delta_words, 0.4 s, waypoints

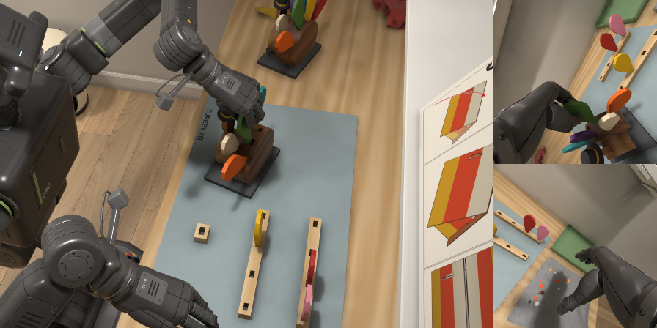R -110 781 324, 0 100 0, 98 0 -19, 96, tips 15 -12 123, 21 106 124, 4 106 125, -13 107 122, -28 104 102. L -3 824 774, 19 94 26, -87 4 49, 6, tips 15 -37 124, 20 -58 126, 4 -58 126, -10 -40 66, -21 -39 60. Base. Camera 1073, 0 78 62, 100 0 0

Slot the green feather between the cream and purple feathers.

R right 0 L right 2 down 12 away 5 cw 2 tipright 3 close 6t500495498i500503499m500502499r500500500l500500501 B500500500
